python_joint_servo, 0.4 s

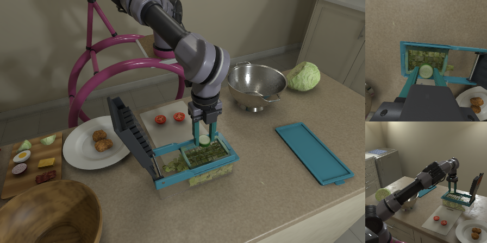R joints -53 -62 -124 70 -75 87 -8, 93 -795 1043, 1 1 -100, -100 0 -1, 38. Camera -109 -1206 1530, 24 70 -67, 93 -36 -5
arm.servo_j([-0.917, -1.074, -2.159, 1.224, -1.306, 1.517, -0.138])
arm.gripper.move(0.038)

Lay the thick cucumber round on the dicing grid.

arm.servo_j([-0.931, -1.128, -2.175, 1.214, -1.327, 1.461, -0.104])
arm.gripper.move(0.032)
